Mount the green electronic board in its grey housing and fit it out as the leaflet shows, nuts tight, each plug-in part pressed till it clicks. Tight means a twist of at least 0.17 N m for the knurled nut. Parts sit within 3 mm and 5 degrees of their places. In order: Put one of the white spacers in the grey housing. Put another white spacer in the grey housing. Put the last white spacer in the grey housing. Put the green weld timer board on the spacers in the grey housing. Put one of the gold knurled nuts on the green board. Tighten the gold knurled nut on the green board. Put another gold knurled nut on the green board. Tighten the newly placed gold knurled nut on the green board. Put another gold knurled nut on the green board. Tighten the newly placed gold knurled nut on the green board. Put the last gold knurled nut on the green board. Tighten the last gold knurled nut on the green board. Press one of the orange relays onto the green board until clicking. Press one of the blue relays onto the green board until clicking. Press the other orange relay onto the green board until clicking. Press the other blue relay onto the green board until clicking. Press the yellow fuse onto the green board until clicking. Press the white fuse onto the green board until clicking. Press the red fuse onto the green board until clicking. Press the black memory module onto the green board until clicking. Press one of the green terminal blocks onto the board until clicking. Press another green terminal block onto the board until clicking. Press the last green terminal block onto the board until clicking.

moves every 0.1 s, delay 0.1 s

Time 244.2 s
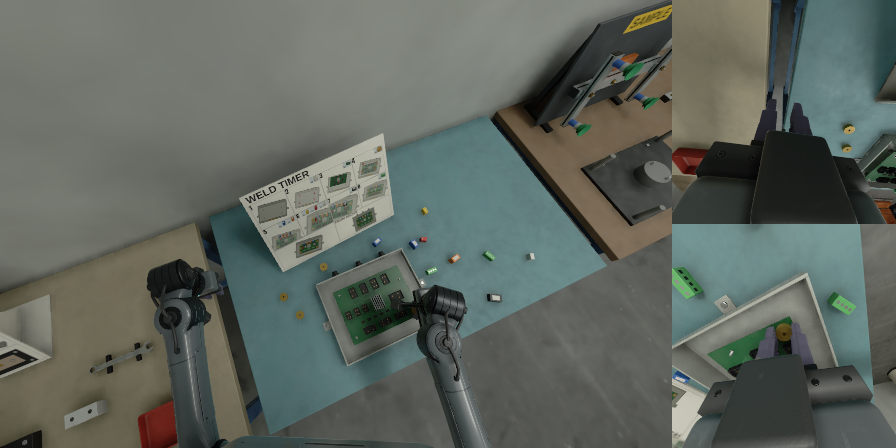C568 R560707265500600500502500400022e567645176 L415697277500600500594500534022e444648191

R500501500500550500500
R500501500500550500500e507501507
R500501500500551500500
R500501500500551500500
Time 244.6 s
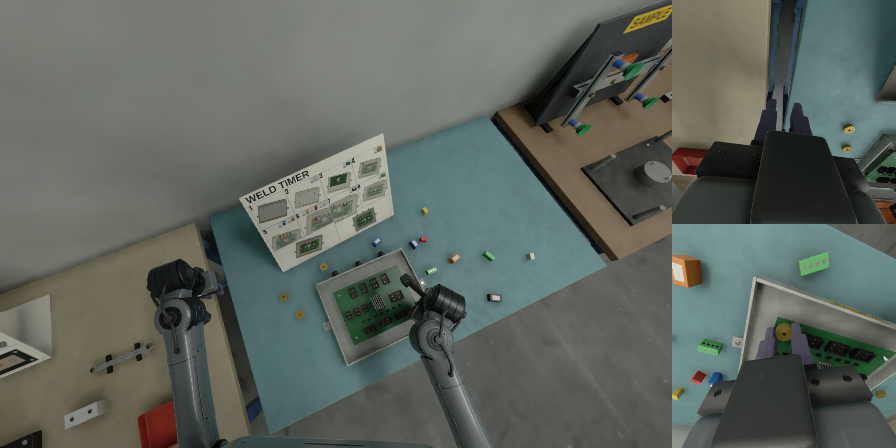C568 R560707265500600500431500428022e570646179 L415697277500600500594500534022e444648191

R500501500500551500500
R500501500500551500500
R500501500500551500500e508502511
R500500500500547500515
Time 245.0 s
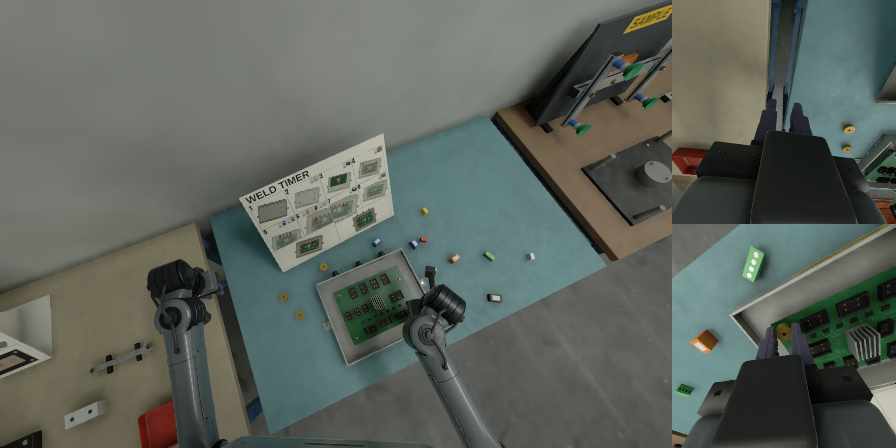C568 R560707265500600500400500498022e574647184 L415697277500600500594500534022e444648191

R500500500500528500509
R500500500500509500500
hold
hold
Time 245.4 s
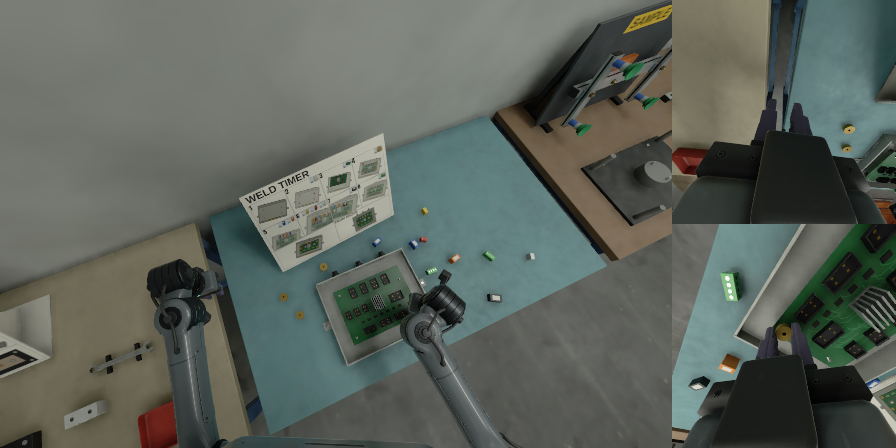C568 R560707265500600500406500533023e577647187 L415697277500600500594500534022e444648191

hold
R500500501500497500500
R500500500500478500500
R500499500500458500500
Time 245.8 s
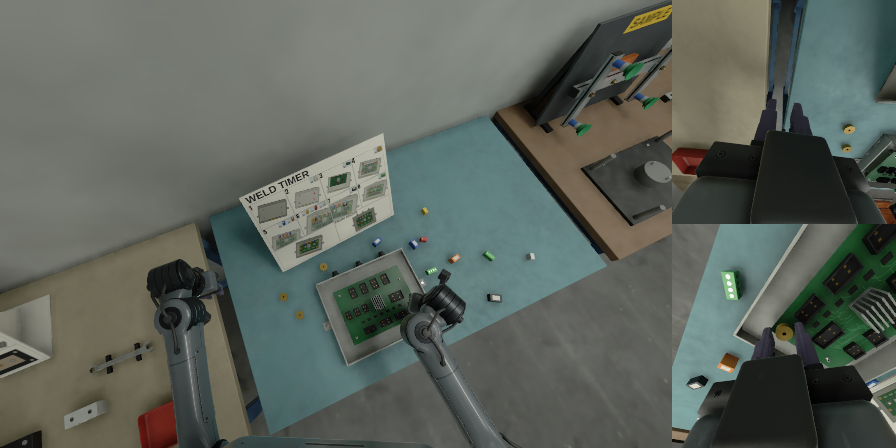C568 R560707265500600500404500527031e577647187 L415697277500600500594500534022e444648191

R499499499500451500500
R499499500500450500500
R500500500500449500500
R500500500500449500500
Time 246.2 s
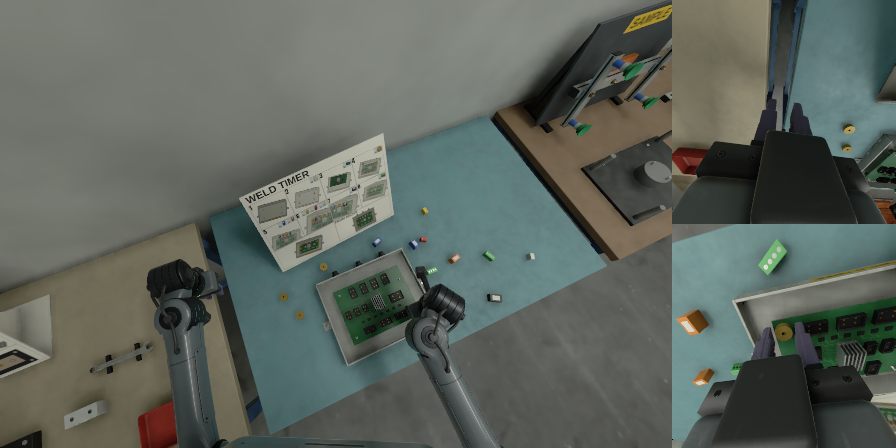C568 R560707265500600500411500454031e574647183 L415697277500600500594500534022e444648191

R500500500500449500500
R501499501500449500500
R500500500500450500500
R499500500500449500500
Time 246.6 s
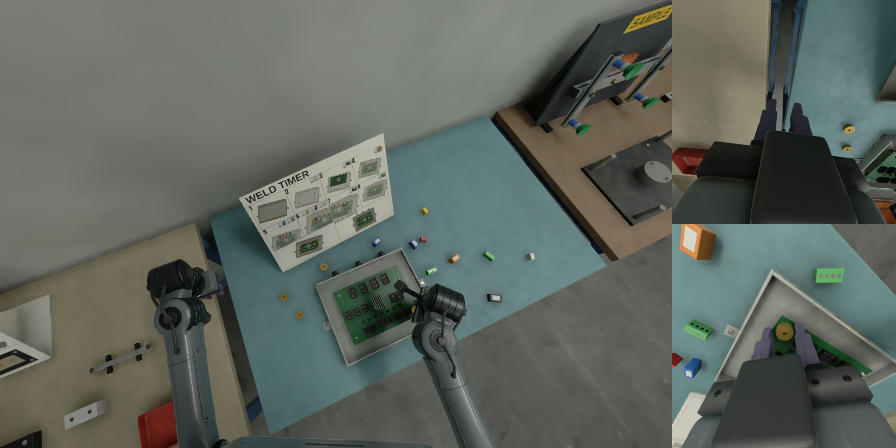C568 R560707265500600500470500404031e571646179 L415697277500600500594500534022e444648191

R500500500500449501500
R500500500500449501500
R500500500500450500500
R500500500500450500500
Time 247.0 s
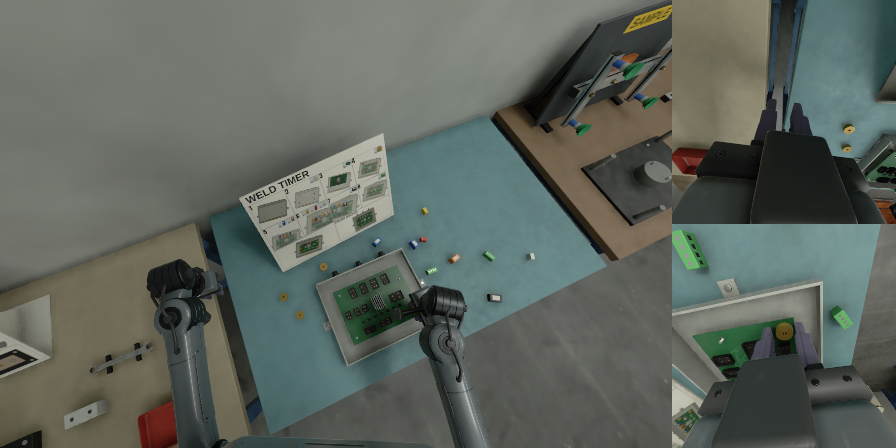C568 R560707265500600500547500412031e566645176 L415697277500600500594500534022e444648191

R500500500500449500500
R500500500500449500500
R500500500500449500500
R500500500500449500500
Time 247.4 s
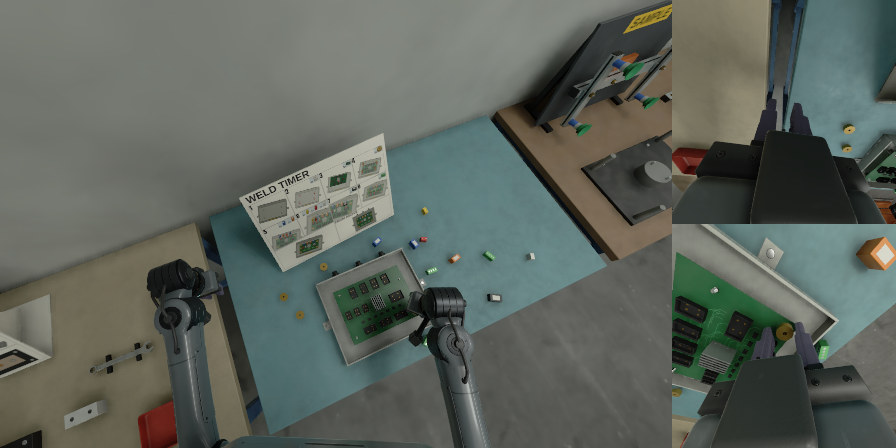C568 R560707265500600500596500470031e563645175 L415697277500600500594500534022e444648191

R500500500500450500500
R500500500500449500500
R500500500500449500500
R500500500500450500500
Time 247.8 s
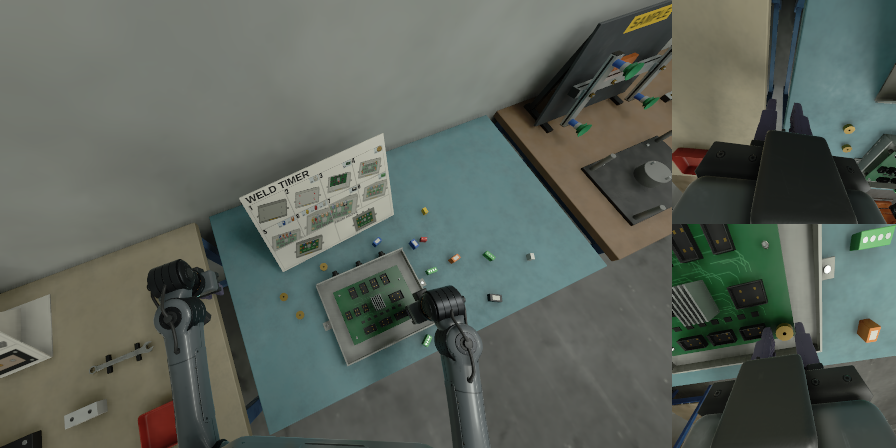C568 R560707265500600500592500538031e560645175 L415697277500600500594500534022e444648191

R500500500500449500500
R500500500500449500500
R500500500499450500500
R500500500499450500500e486503513
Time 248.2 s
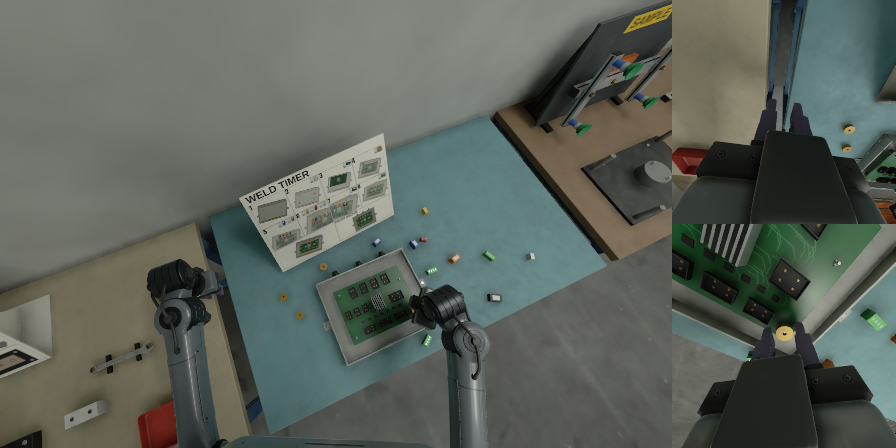C568 R560707265500600500530500596031e556646177 L415697277500600500594500534022e444648191

R500500500500449500500
R500501501500453500500
R501501500500471500500
R500500500500490500500
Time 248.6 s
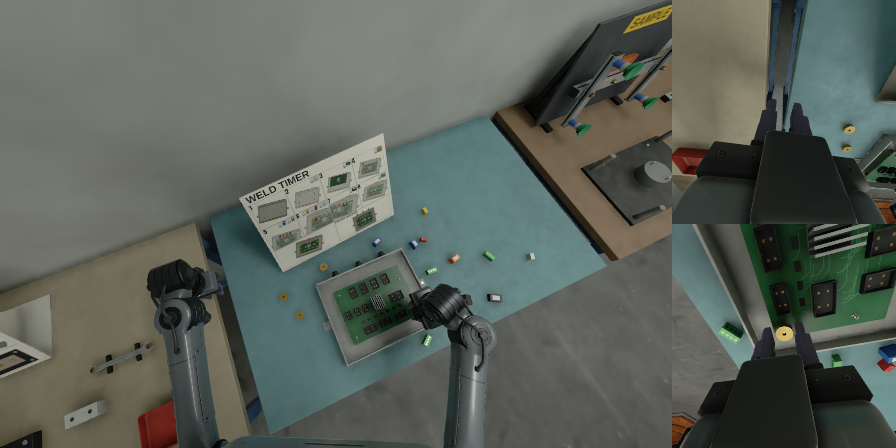C568 R560707265500600500460500591031e552647182 L415697277500600500594500534022e444648191

hold
hold
hold
R500501500500501500482
hold
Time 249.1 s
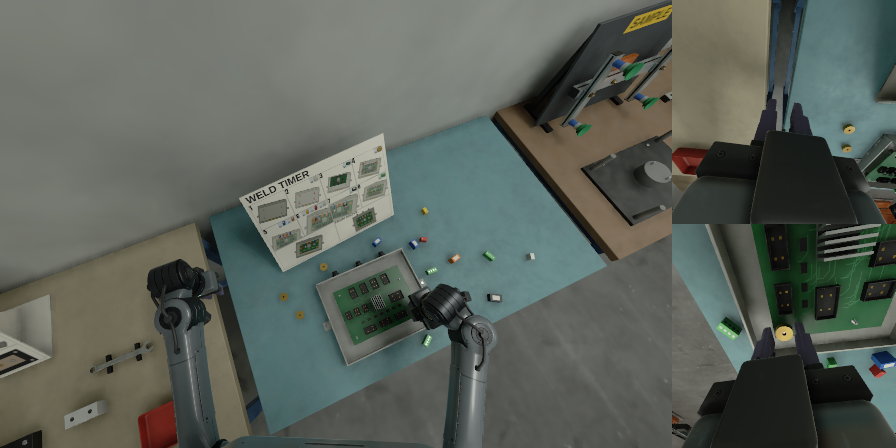C568 R560707265500600500456500590031e551647182 L415697277500600500594500534022e444648191

hold
hold
hold
hold
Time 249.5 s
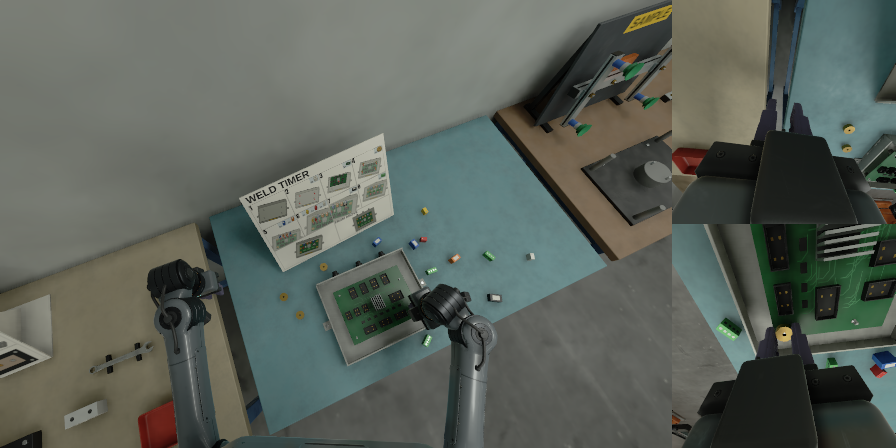C568 R560707265500600500457500590023e552647182 L415697277500600500594500534022e444648191

R500500500500503500500
R500500500500521500500
R500500500500541500500
R500500500500549500500
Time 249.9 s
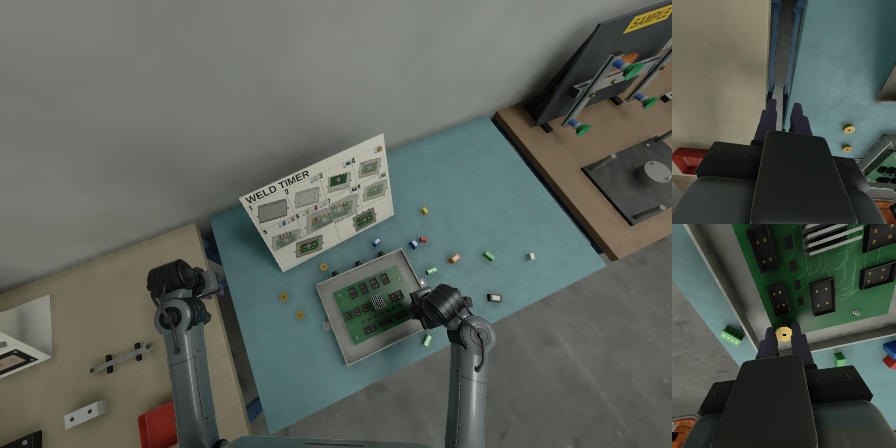C568 R560707265500600500478500598022e552647181 L415697277500600500594500534022e444648191

R500500500500550500500
R500500500500550500500
R500500500500550500500
R500500500500550500500
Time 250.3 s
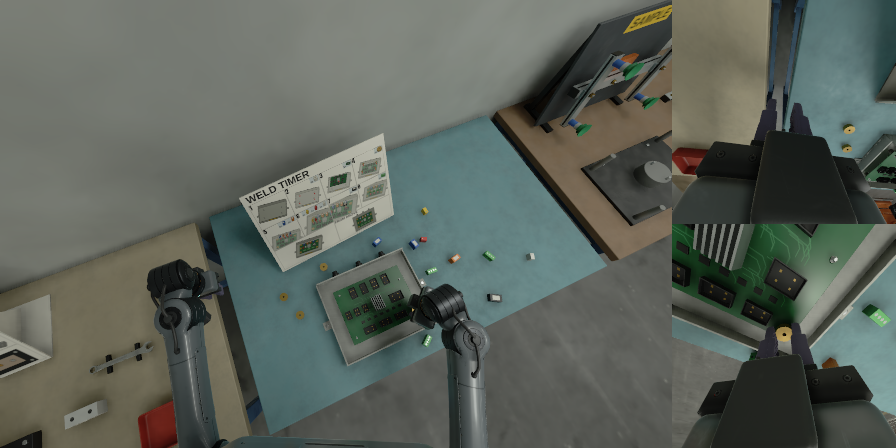C568 R560707265500600500544500590022e556646178 L415697277500600500594500534022e444648191

R500500500500550500500
R500500500501550500500
R500500500501550500500
R500500500500550500500
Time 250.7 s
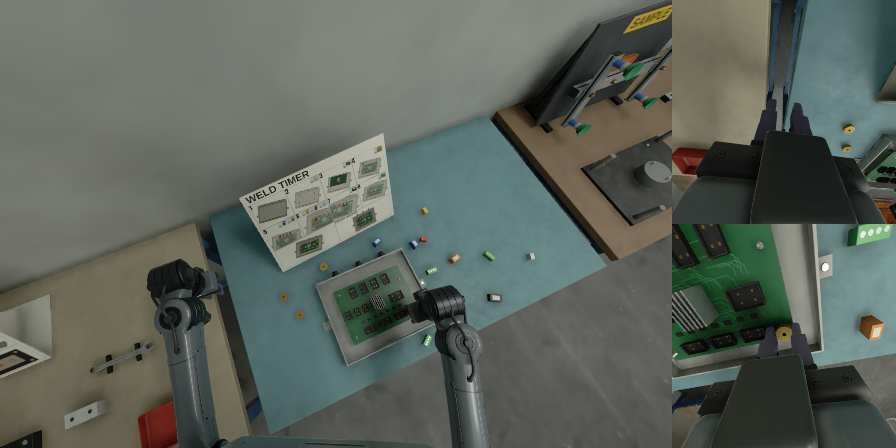C568 R560708265500600500597500524022e559645175 L415697277500600500594500534022e444648191

R500500500500550500500
R500500500500550500500
R500500500500550500500
R500500500500550500500
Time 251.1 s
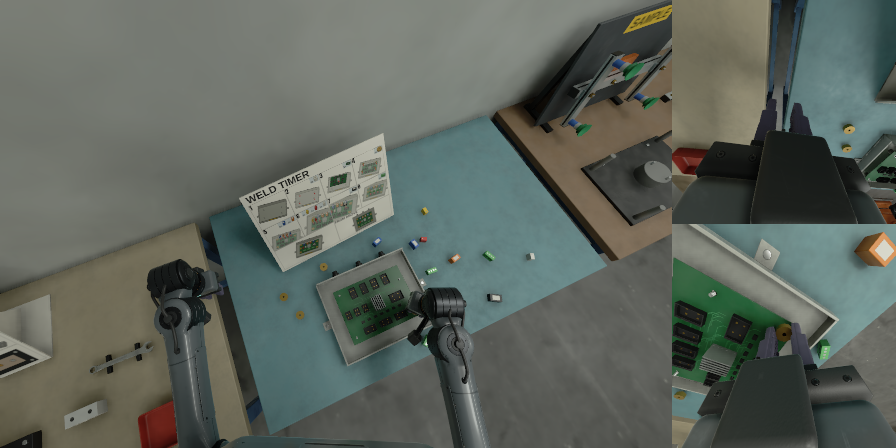C568 R560708265500600500586500449022e563645175 L415697277500600500594500534022e444648191

R500500500500550500500
R500500500500550500500
R500500500500550500500
R500500500500550500500
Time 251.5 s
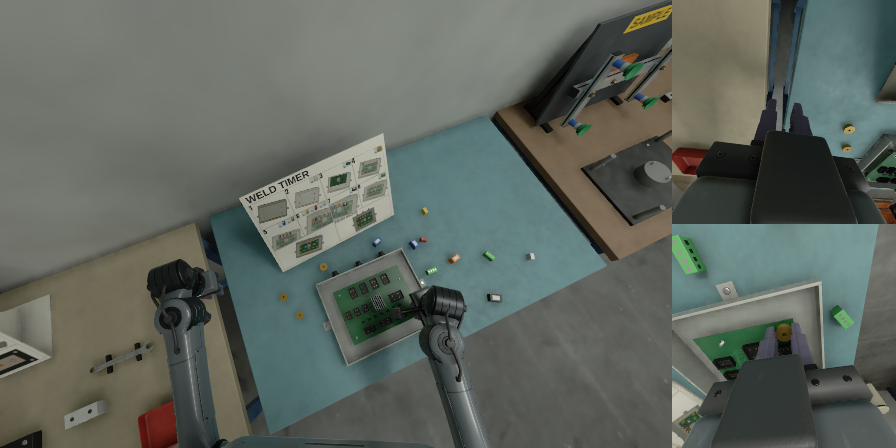C568 R560708265500600500526500403022e566645176 L415697277500600500594500534022e444648191

R500500500500550500500
R500500500500550500500
R500500500500550500500
R500500500500550500500
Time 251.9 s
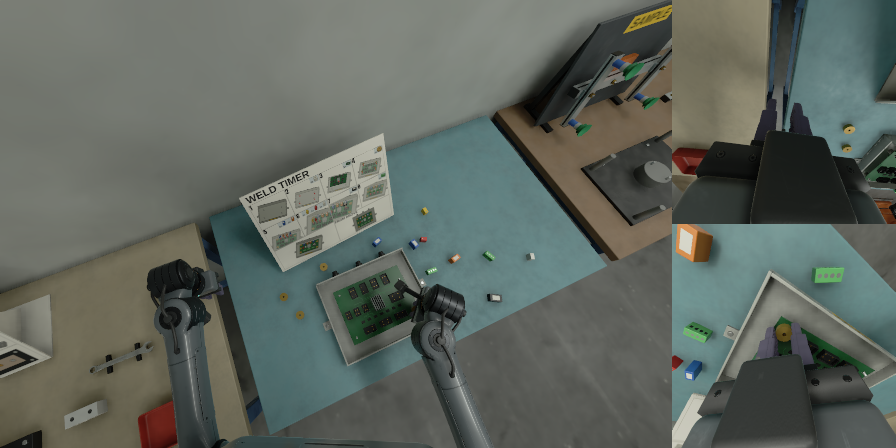C568 R560708265500600500451500413022e570646179 L415697277500600500594500534022e444648191

R500500501500549500500
R500500501500543500500
R500500501500536500500
R500500501500529500500
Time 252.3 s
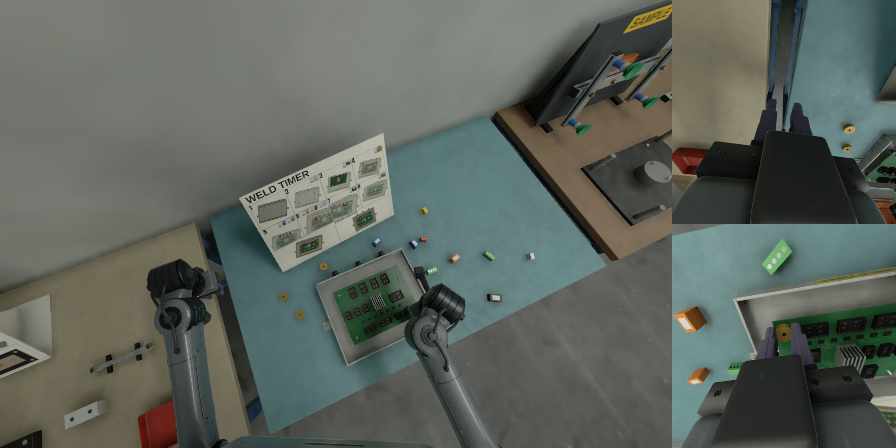C568 R560708265500600500407500464022e573647183 L415697277500600500594500534022e444648191

R500500500500524500500
R500500500500522500500
R500500500500521500500
R500500500500519500500
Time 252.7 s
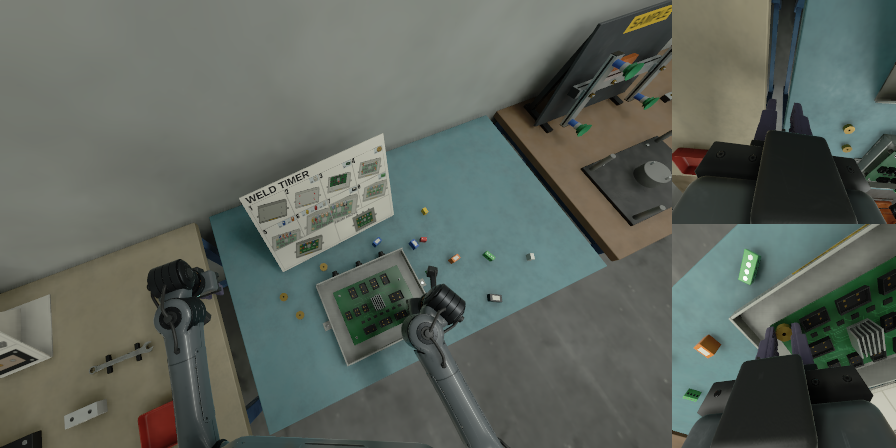C568 R560708265500600500400500499023e575647185 L415697277500600500594500534022e444648191

R500500500500517500500
R500500500500511500500
hold
hold
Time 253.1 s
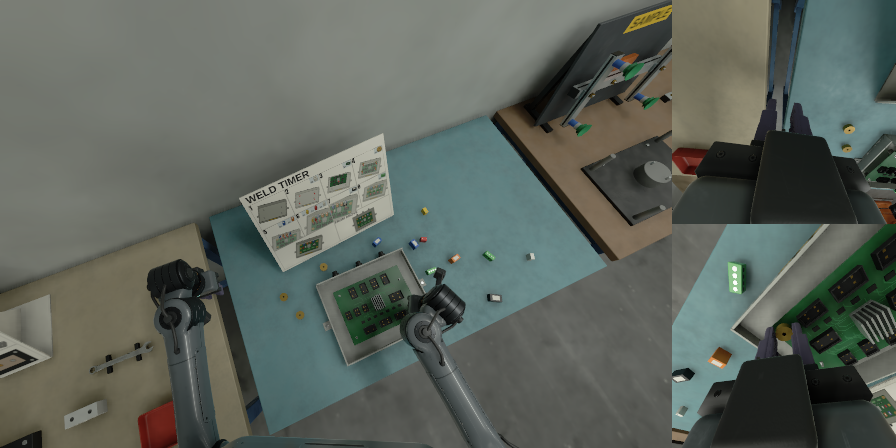C568 R560708265500600500402500518024e576648187 L415697277500600500594500534022e444648191

R500500500500501500514
R500500500500501500508
hold
hold
hold
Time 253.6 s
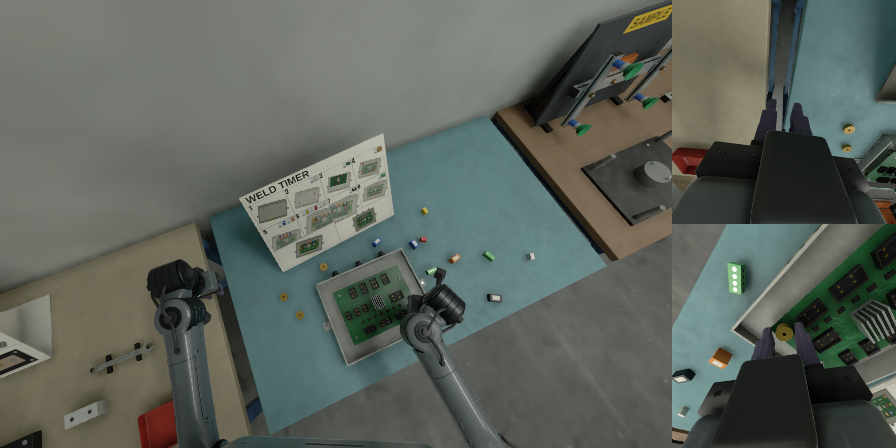C568 R560708265500600500402500519032e576648187 L415697277500600500594500534022e444648191

hold
R500499500
R500498500500496500500
R500499500500479500500
R500500500500462500500
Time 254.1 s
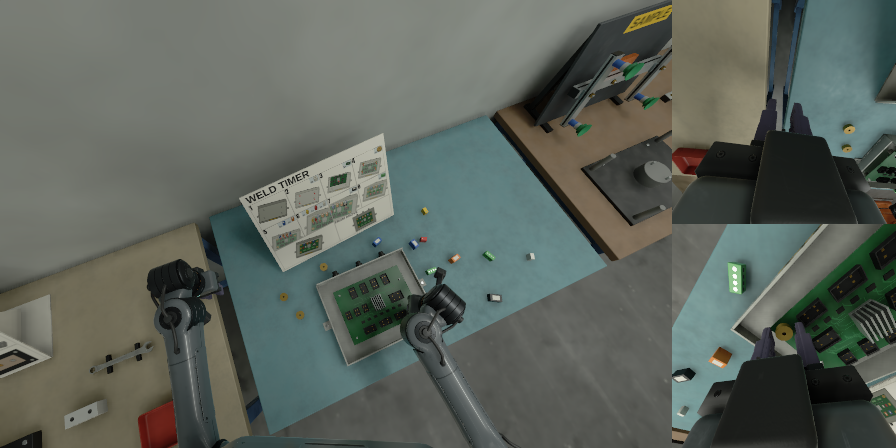C568 R560707265500600500401500517032e577647187 L415697277500600500594500534022e444648191

R500500500500455500500
R500499500500453500500
R500500500500453500500
R500500500500453500500
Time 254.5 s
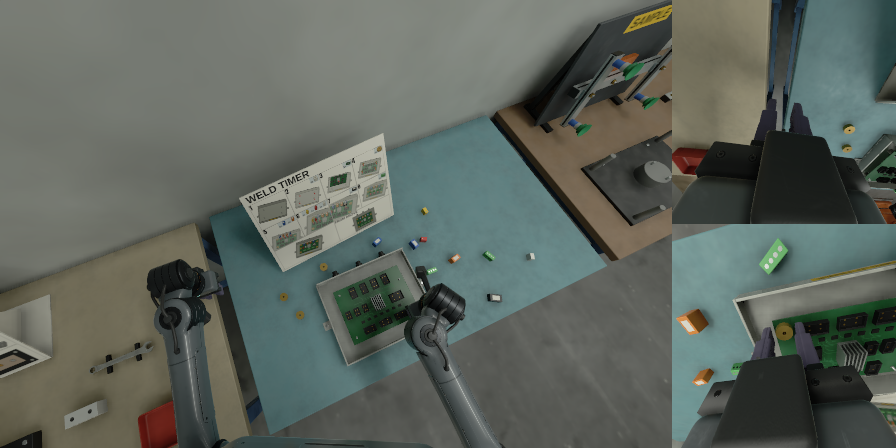C568 R560707265500600500411500454032e574647183 L415697277500600500594500534022e444648191

R500500500500453500500
R501500500500453500500
R500500500500453500500
R499500500500453500500
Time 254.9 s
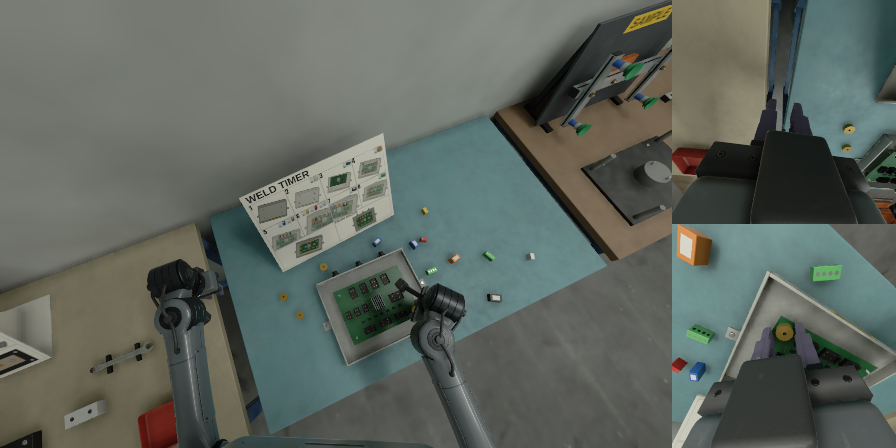C568 R560707265500600500465500406032e571646179 L415697277500600500594500534022e444648191

R500500500500454501500
R500500500500454501500
R500500500500453500500
R499498500500456500500
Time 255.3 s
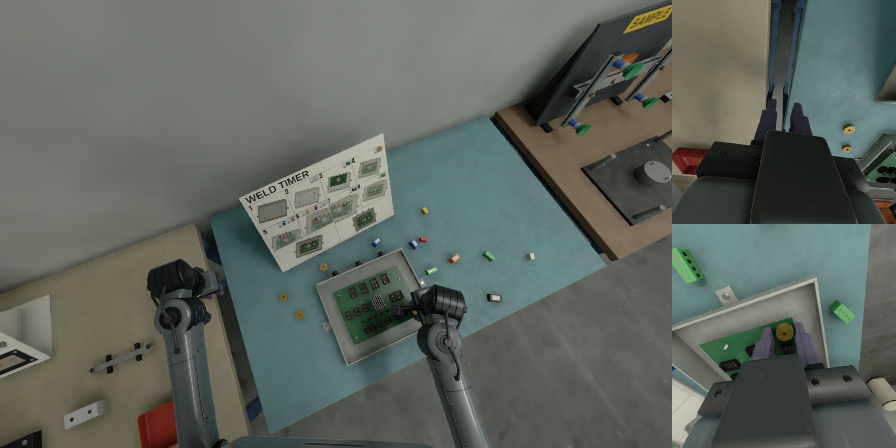C568 R560707265500600500535500406032e567645176 L415697277500600500594500534022e444648191

R495492500500471500500
R487486499500485500513e504499498
R476486499500488500500e510500502
R464488499500485501500
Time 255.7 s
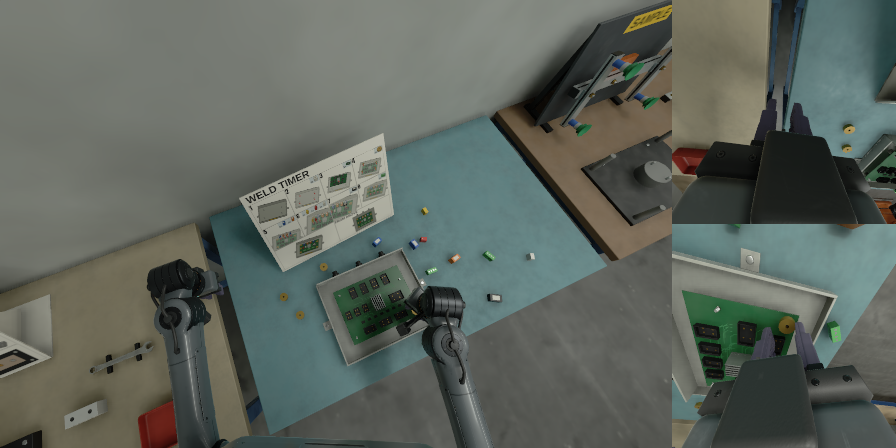C568 R557704265500600500574500433032e567645175 L415697277500600500594500534022e444648191

R460492499500483500500
R459496499500482500500
R460499499500482501500
R459500499500482501500
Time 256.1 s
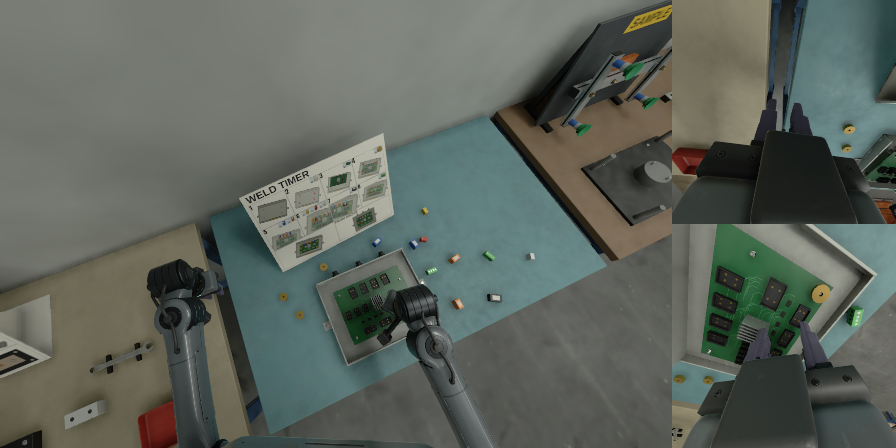C568 R540700264501600500589499454045e574646180 L415697277500600500594500534022e444648191

R459500498500483500500
R460499499500483500500
R460500499500482501500
R459500498500482501500
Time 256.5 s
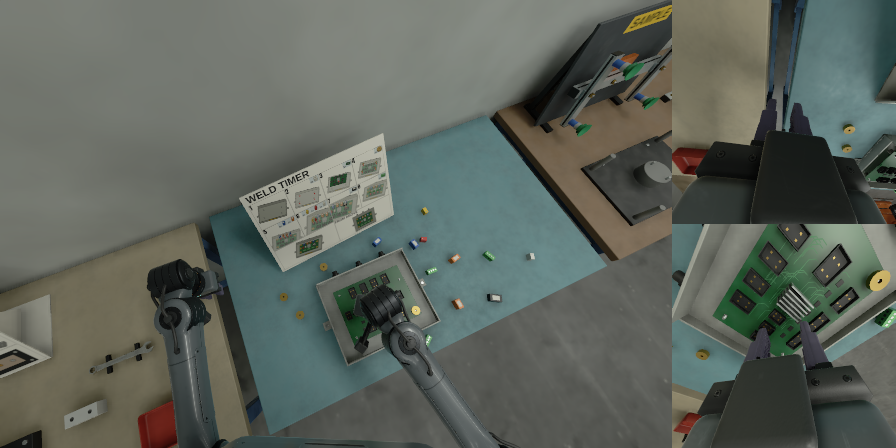C568 R523700264501600500598499479045e574648190 L415697277500600500594500534022e444648191

R459500498499482500500
R459500499499482500500
R460500499500482501500
R460500498500482501500
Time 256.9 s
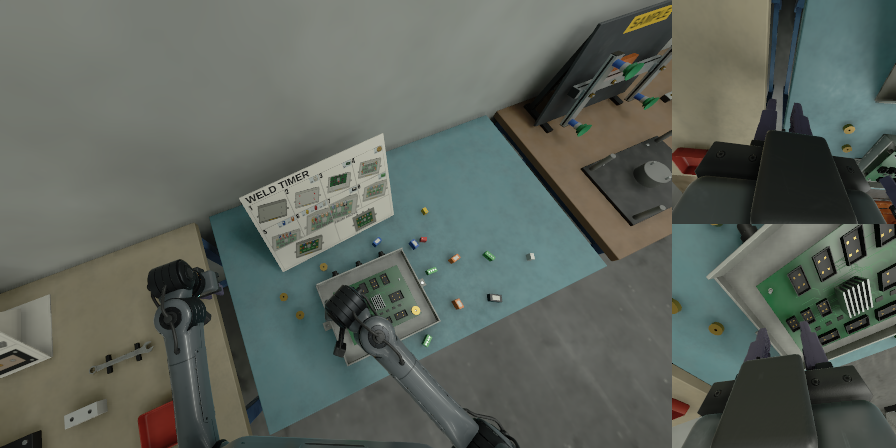C568 R507700263501600500600499504045e567650199 L415697277500600500594500534022e444648191

R460501498500483501500
R459503499500483500500
R461506499500483500500
R464509499500484501500
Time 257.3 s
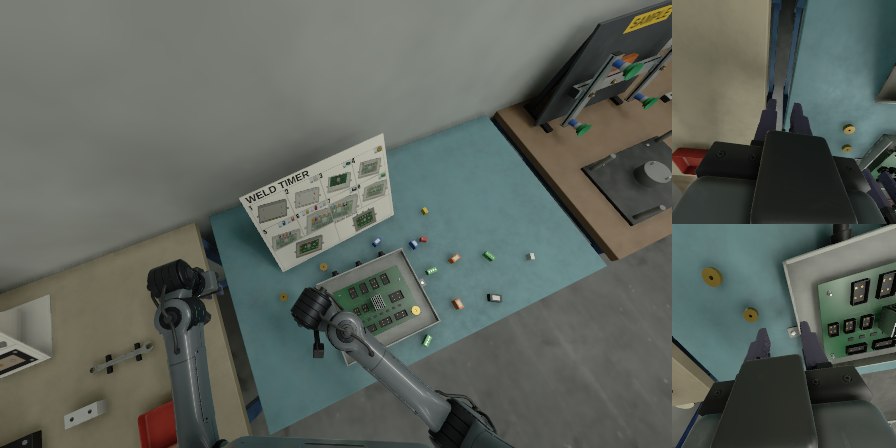C568 R486701262501600500594499534045e558651207 L415697277500600500594500534022e444648191

R474513499500488501500
R485514499500493500500
R494509499
hold
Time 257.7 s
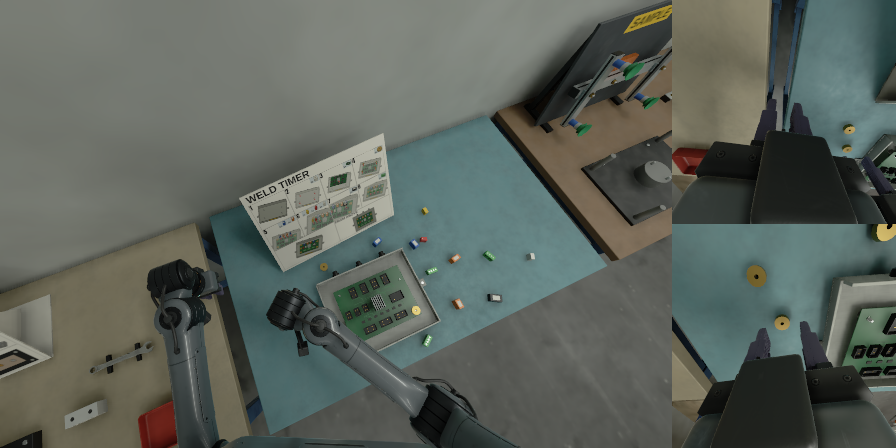C568 R474706262500600500586499551045e550650213 L415697277500600500594500534022e444648191

hold
R500507500
R500513500500500500487
R501515500
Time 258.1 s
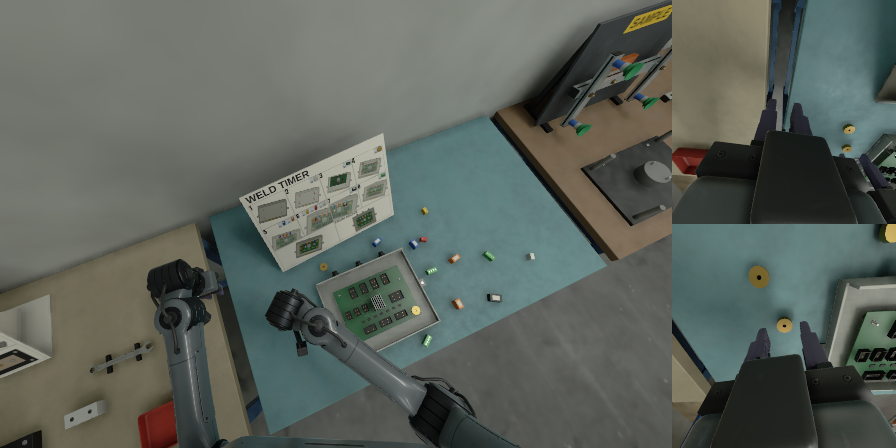C568 R474708262500600500586500551045e550650213 L415697277500600500594500534022e444648191

R501514500
R501509500
hold
hold
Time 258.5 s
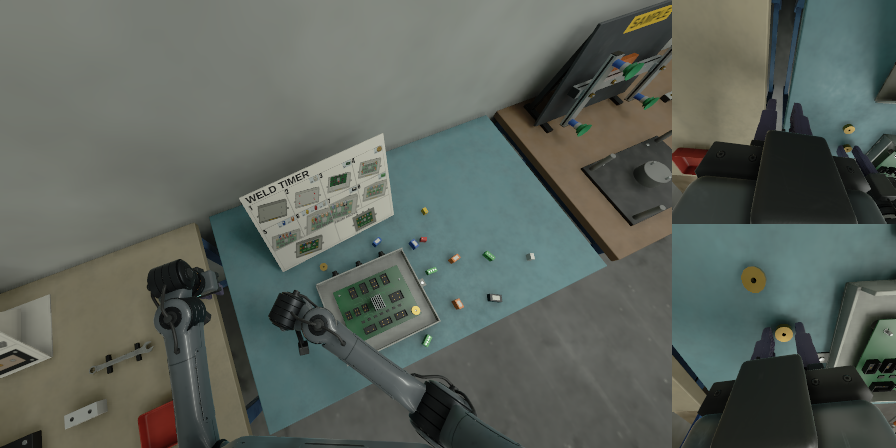C568 R474714262500600500586500551032e550650214 L415697277500600500594500534022e444648191

R500499500500500500481
hold
R500500500
hold
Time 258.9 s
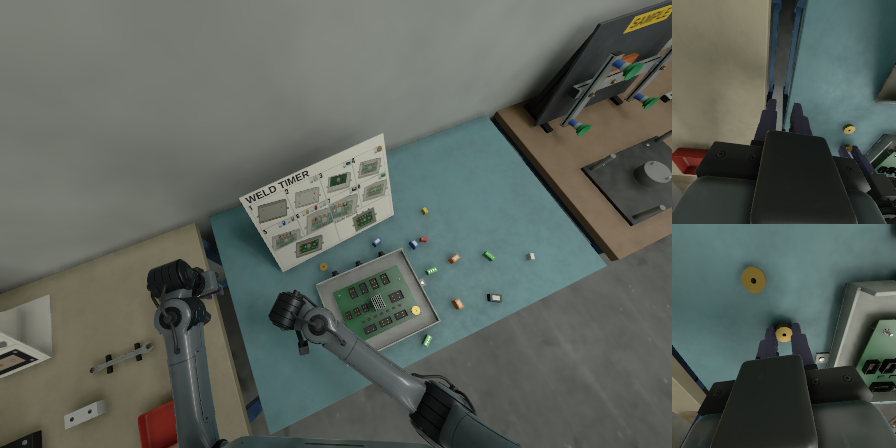C568 R474713262500600500586500551022e550650214 L415697277500600500594500534022e444648191

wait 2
R502489501500499500500
R506478502500497500500
R519473506500491500500
R532473511500485500500
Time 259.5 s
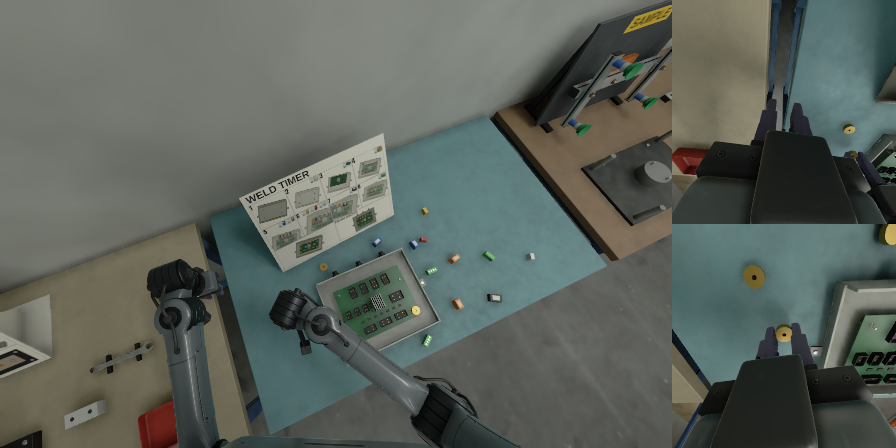C568 R476707263500600500584500555022e551650213 L415697277500600500594500534022e444648191

R540481514500483500500
R541489514500482499500
R541495514500481499500
R541498515500481500500
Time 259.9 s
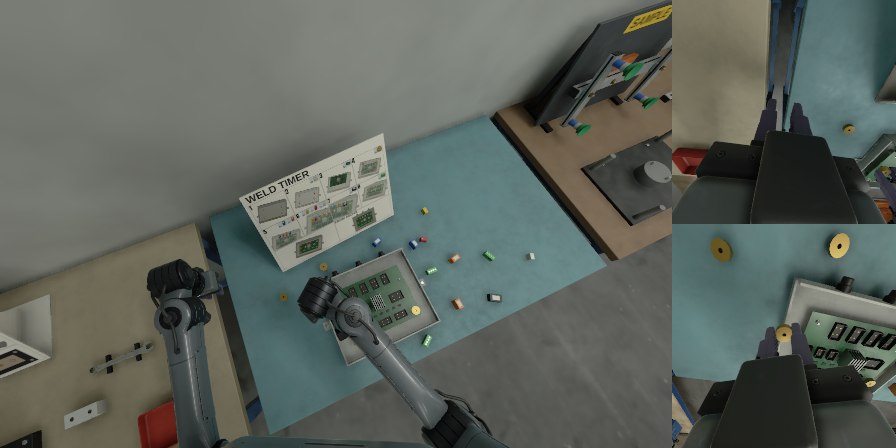C568 R494700269500600500566500575022e556651205 L415697277500600500594500534022e444648191

R541500514500481500500
R541500514500481499500
R541500515500481499500
R541500515500482500500
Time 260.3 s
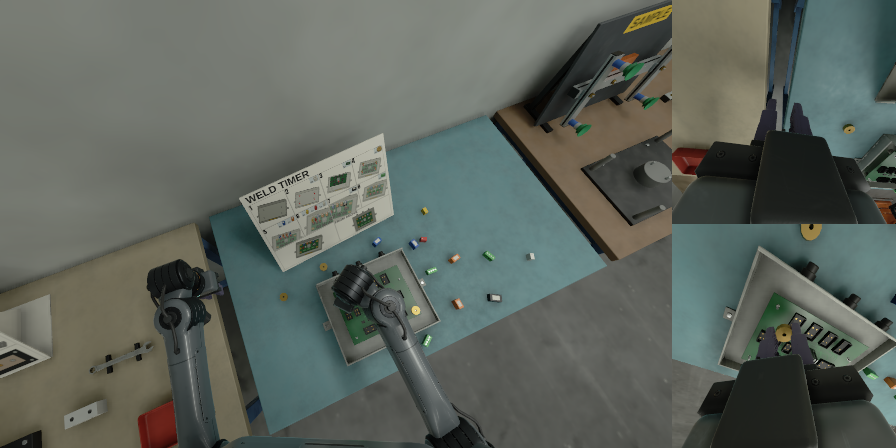C568 R512699275500600500542500591022e556650199 L415697277500600500594500534022e444648191

R541500514500482500500
R541500514500481499500
R542500515500481499500
R541502514500481500500
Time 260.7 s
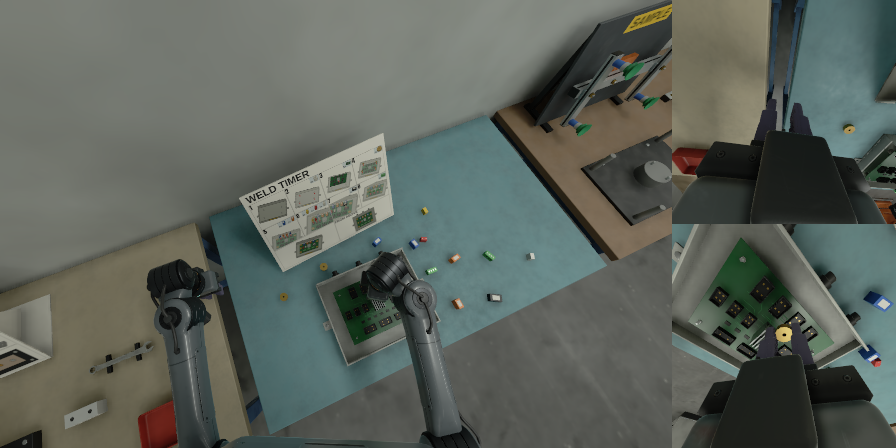C568 R531700281500600500514500599022e553650197 L415697277500600500594500534022e444648191

R538504513501482500500
R535506512501484499500
R527509509500488499500
R517511507500493500500
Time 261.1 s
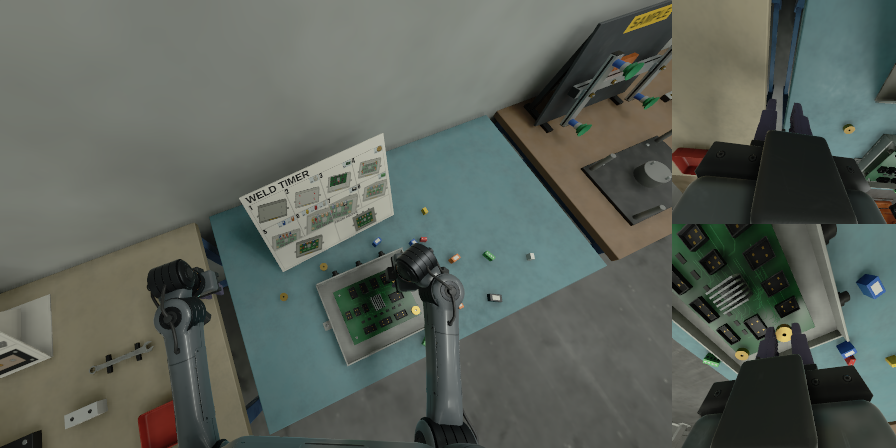C568 R547702287500600500488500599022e550650200 L415697277500600500594500534022e444648191

R508508503500497500500
hold
hold
hold
R499503500
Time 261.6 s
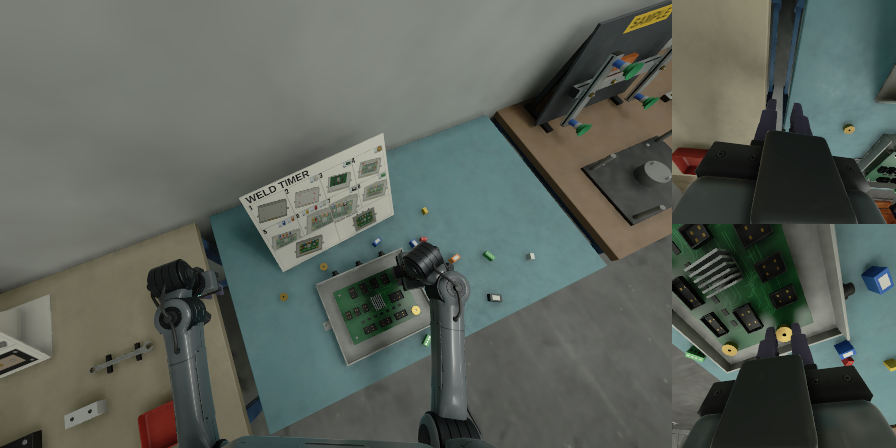C568 R550704288500600500484500599022e553650202 L415697277500600500594500534022e444648191

R499506499
R500507499
R500507500
hold
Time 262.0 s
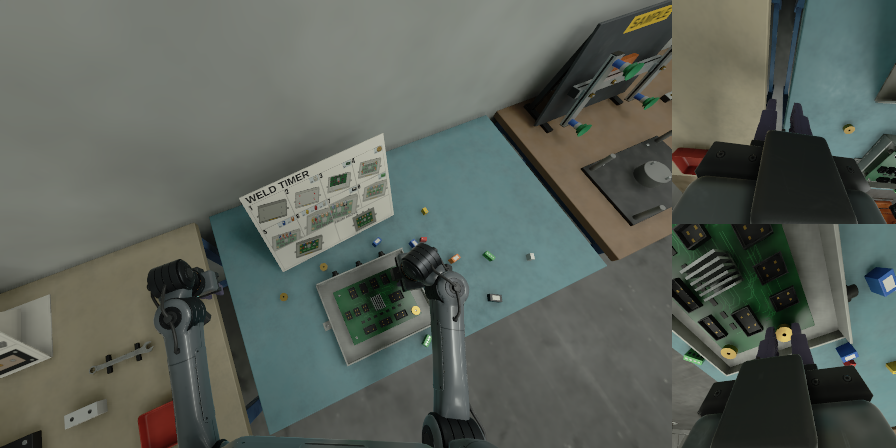C568 R550707288500600500484500599022e555651202 L415697277500600500594500534022e444648191

hold
R499502500500522500500
R499502500500544500500
R499502500500551500500
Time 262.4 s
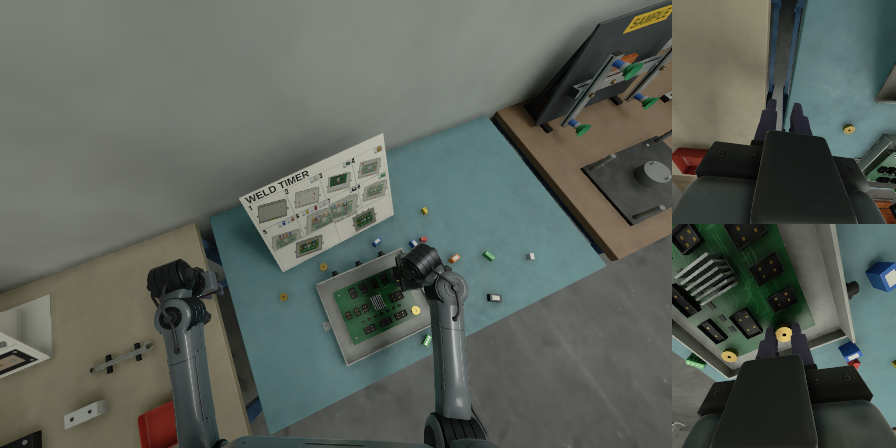C568 R550707288500600500497500600022e556651202 L415697277500600500594500534022e444648191

R499502500500552500500
R499502500500552500500
R499502500500553500500
R499502500500553500500
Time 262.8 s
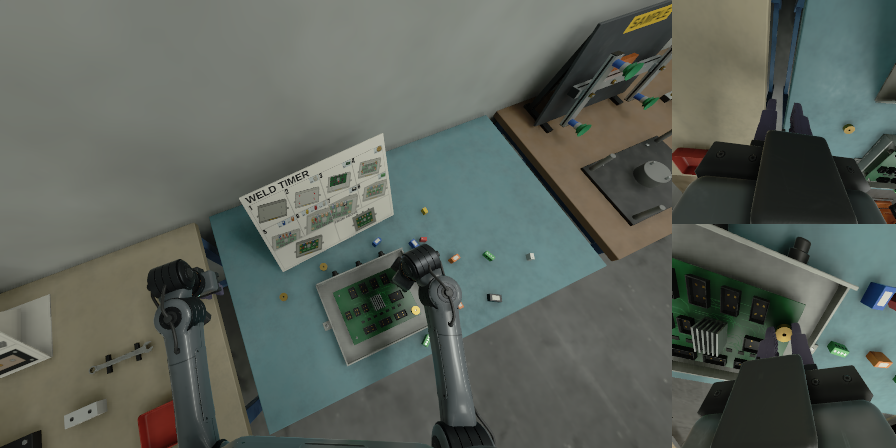C568 R550707288500600500568500573022e559651199 L415697277500600500594500534022e444648191

R499502500500553500500
R499502500500552500500
R499502500500552500500
R499502500500552500500
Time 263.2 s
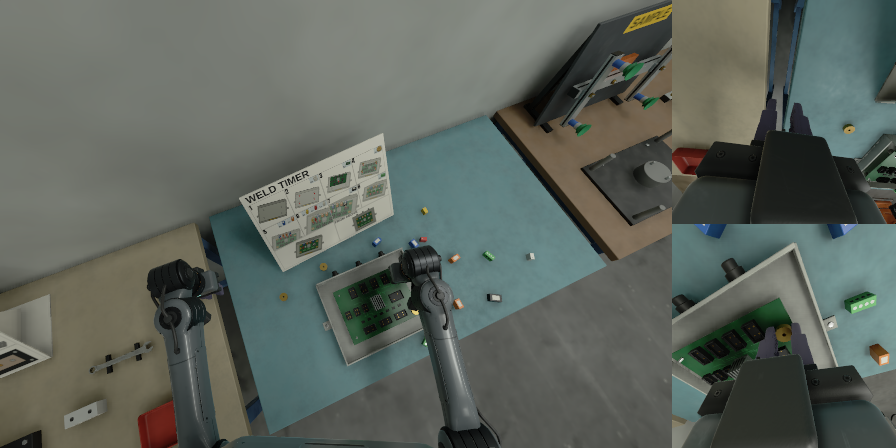C568 R550707288500600500600500502022e562651198 L415697277500600500594500534022e444648191

R499502500500553500500
R499501500500553500500
R499501500500552500500
R499501500500552500500
